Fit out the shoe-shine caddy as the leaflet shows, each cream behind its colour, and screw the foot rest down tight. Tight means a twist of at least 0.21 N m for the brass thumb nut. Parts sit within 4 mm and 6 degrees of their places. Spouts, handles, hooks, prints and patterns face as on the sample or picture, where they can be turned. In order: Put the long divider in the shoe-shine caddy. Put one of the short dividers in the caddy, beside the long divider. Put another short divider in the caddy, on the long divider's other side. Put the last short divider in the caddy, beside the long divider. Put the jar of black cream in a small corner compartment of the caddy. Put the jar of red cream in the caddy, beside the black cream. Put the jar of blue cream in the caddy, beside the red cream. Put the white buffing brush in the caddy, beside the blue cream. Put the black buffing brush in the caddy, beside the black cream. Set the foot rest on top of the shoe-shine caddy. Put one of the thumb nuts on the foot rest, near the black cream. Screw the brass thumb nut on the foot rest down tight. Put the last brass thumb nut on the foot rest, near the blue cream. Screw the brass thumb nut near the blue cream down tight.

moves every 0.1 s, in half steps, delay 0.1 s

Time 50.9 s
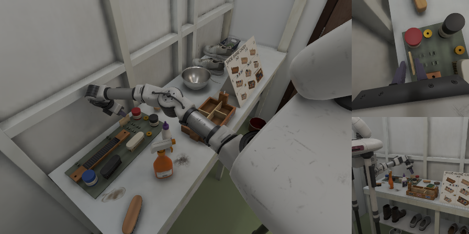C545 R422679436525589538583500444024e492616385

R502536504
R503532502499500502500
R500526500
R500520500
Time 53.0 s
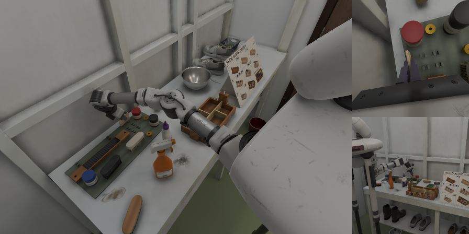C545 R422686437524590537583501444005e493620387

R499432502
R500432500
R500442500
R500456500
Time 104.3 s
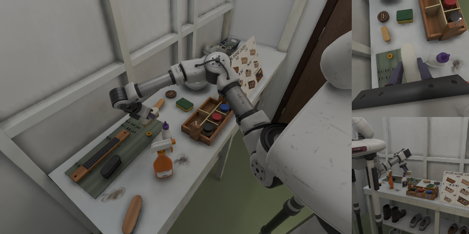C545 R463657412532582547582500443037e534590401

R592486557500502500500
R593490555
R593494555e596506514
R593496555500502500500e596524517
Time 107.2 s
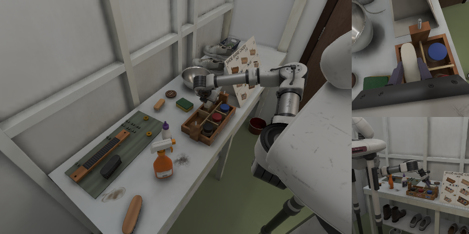C545 R543679460535582546580500440037e604604402

R500538500
R500530500
R501522498
R500510500
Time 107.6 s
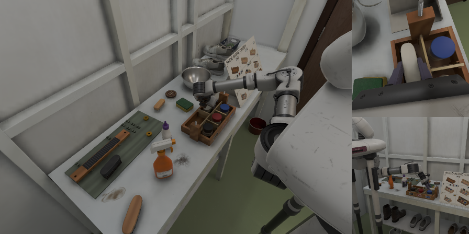C545 R543686460535582546580500440037e603608403

hold
hold
R498502499499498502510
R498502499499498502507
hold
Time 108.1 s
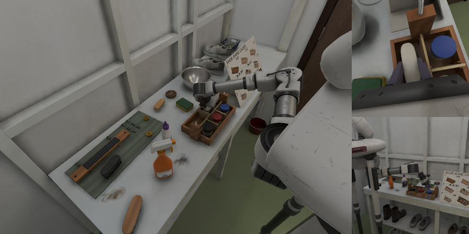C545 R543687460534582546580500441037e603609403

R500502500
hold
hold
R500500500
hold
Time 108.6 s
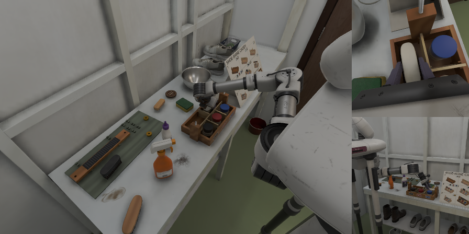C545 R543687460534582546581500441044e603609403

hold
R500482500
R500460500
R494438498500488500500
R485424493500474500500
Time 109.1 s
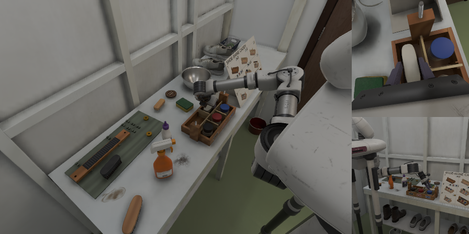C545 R542684460534582546581500441044e604607403

R469416482502464501500
R452418471502458501500
R435428461500452500500
R424438451500446500500e515498491
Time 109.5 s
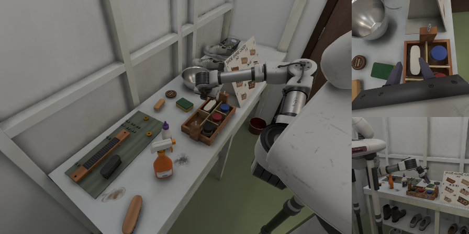C545 R536667456521582553593500462044e608597398

R418450447502444501500e513516499
R414460442502444501510
R407468438502440501500
R406472435500438500500
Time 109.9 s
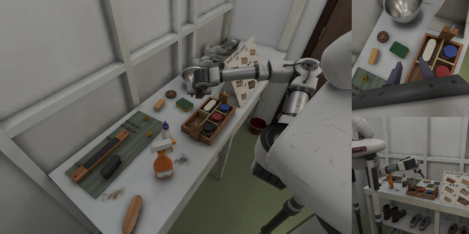C545 R519656445498582558600500502044e609596397

R406478435499438502500
R405484434501436503500
R404488431501434503500
R408488429502434501500
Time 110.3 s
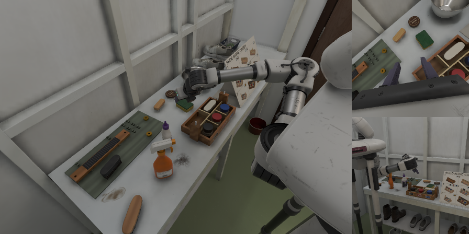C545 R499651430472582551588500547054e606597399

R408490429500434500500
R406492428500434500500
R407496426502434501500
R410498425501434503500
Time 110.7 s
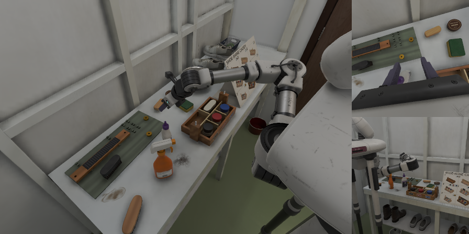C545 R481649417454582535560500580054e598601404

R412500427499434502500
R412502427500434500500
R413504425502434501500
R414508426502436501500
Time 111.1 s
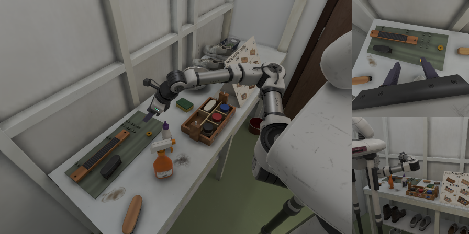C545 R459648399442581505509500600054e583607410

R416512427502438501500
R418518428502440501500
R421526428502442501500
R424534430502444501500
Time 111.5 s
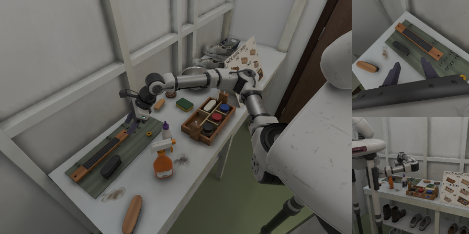C545 R441651383445581479464499593054e562615413

R428544435502446501500
R435554442502448501500
R451564454502456501500
R467568469502464501500
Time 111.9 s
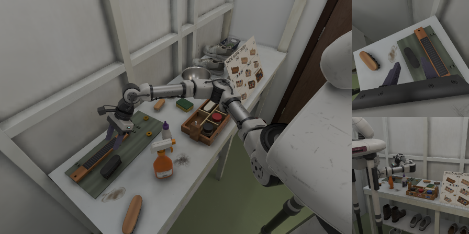C545 R426660369458581460430499571054e539624409

R484558485500474500500
R494544491500482500500
R499528497
R500516500
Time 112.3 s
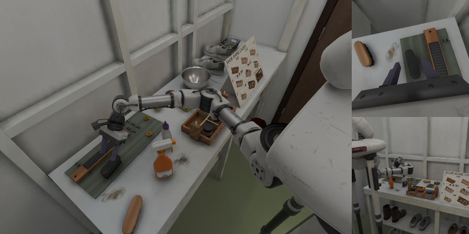C545 R421672364467581452416499555054e530632405

R500506500
R500502500
hold
hold
hold
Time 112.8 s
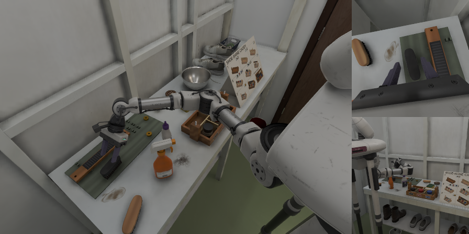C545 R421674364468582452416498554054e530634405

R499514497500496500500
R498528496502492501500
R499540494503488499500
R498542496503490499500
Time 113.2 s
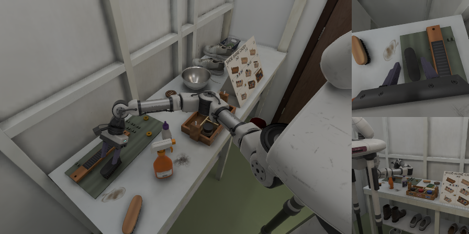C545 R421678363469582451414498551054e529635405

R498538496500494500500
R499534497500498500500
R500530500
R500524500
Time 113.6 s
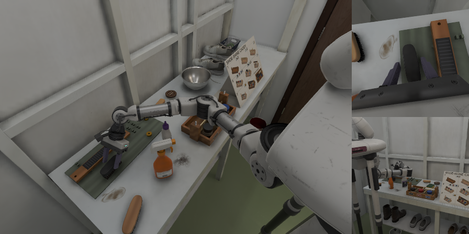C545 R420686363472582451412498547054e527639403

hold
R500504500
R500500500500500500460
R500500500500500500460
R500500500500500500460
hold
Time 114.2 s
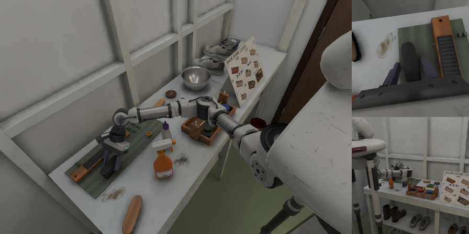C545 R420689363471582451412498547054e527641403

R500500500500500500460
R500500500500500500462
hold
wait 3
R500482500
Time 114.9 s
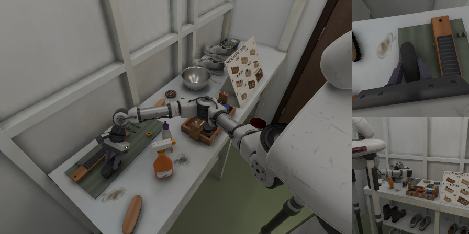C545 R420689363471582451412498547037e527641403

R500460500
R503436502
R508420505
R517408514500502500500
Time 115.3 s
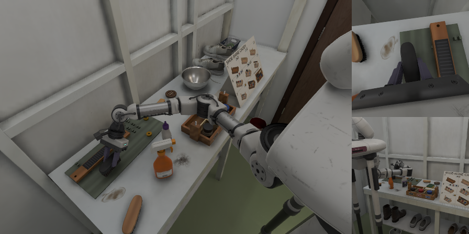C545 R421681363471582451412498547037e528637404

R529404521
R546408532500502500500
R556418538500502500500
R566430545498502499500
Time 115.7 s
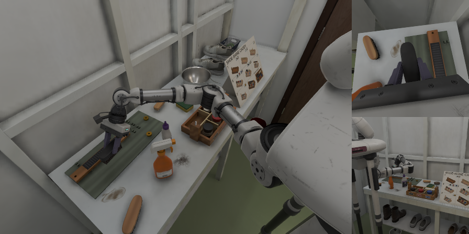C545 R425664366471582451412497548037e533627407

R573440549498502499500
R580450554500502500500
R583460556500504500500
R585468557
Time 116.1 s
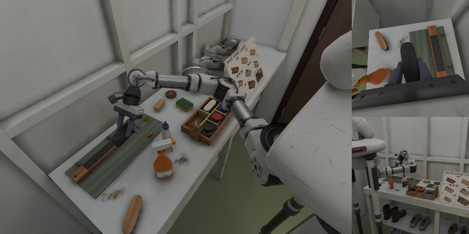C545 R440649376470582452413498550037e548622411

R586474558498502499500
R588480559
R588484559500502500500
R588488559501504498500
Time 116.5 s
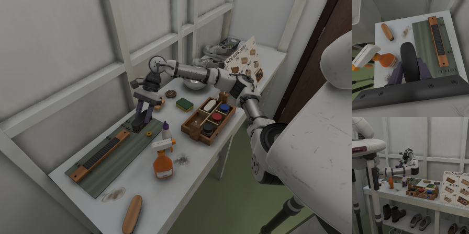C545 R461642390469582452415498552037e566622413

R588490559501504498500
R589494557500502500500
R591498558500502500500
R590504560498504499500
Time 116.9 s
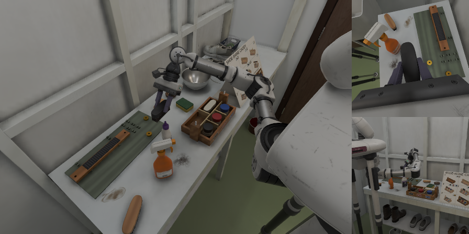C545 R477640401468582454416498554037e583623411

R588508559
R586516558501502498500
R586524558501504498500
R583538556
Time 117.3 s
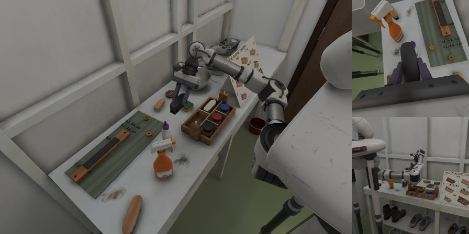C545 R499642416467582454417498556037e596627407

R576550551500502500500
R565566544500502500500
R551578535
R535582523501502498500
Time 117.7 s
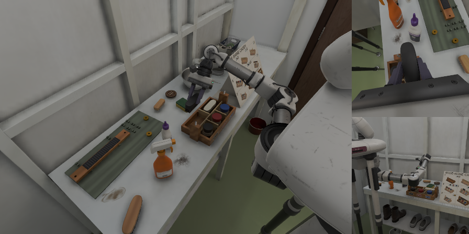C545 R515652427466582454419498558037e606633403

R522578514
R512562508500502500500
R504544505500502500500
R502528501
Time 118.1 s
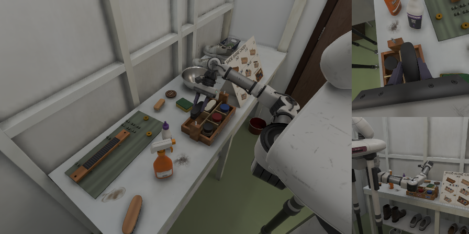C545 R521667430466582455419499559037e609642399

R500516500
R500506500
hold
R500500500
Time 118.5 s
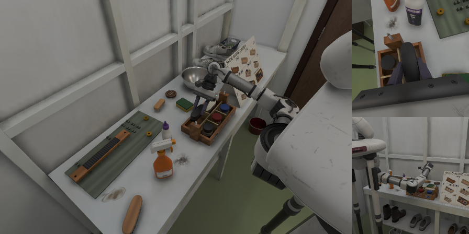C545 R521673431465582455419498559037e609644399

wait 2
R498514499502500497500e499496502
R497532498504500493500
R497544498
R497548498
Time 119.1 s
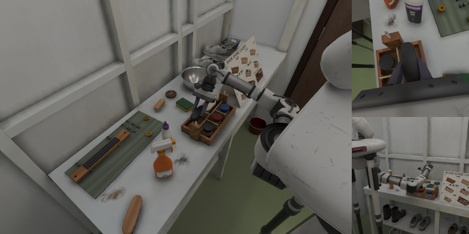C545 R521676431467584456419500559037e609644399

R498544499
R500536500
R500528500
R500520500
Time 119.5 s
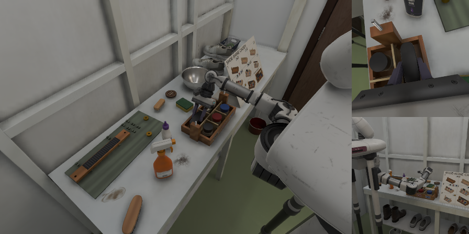C545 R520685430468584457419500559037e609648398

R502510501
hold
R500502500
hold
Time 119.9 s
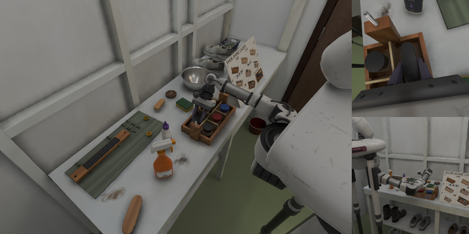C545 R521688430468584457420500559037e609649397

R500502500501500498510
R500502500501500498507
hold
hold
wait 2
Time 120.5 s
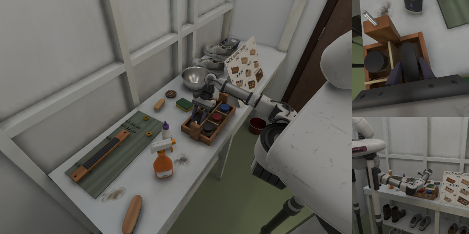C545 R521688430468584457420500559044e609649397

hold
hold
R500482500
R500460500
